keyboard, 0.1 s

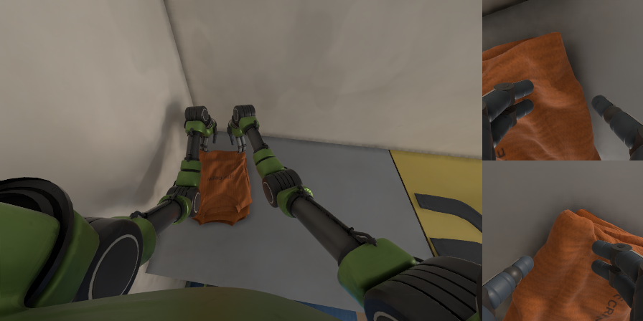R -23 706 560, 1 98 -21, 53 -18 -83, 62, tips 0 -40 146, 12 39 146, -12 38 147. L -165 706 569, -8 99 -15, 45 16 88, 62, tips 0 40 146, 12 -39 147, -12 -39 147. Base. Head 8 56. Camera 814, 0 83 56, 100 0 0

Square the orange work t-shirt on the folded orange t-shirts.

R> a1 f7 L> a1 f7
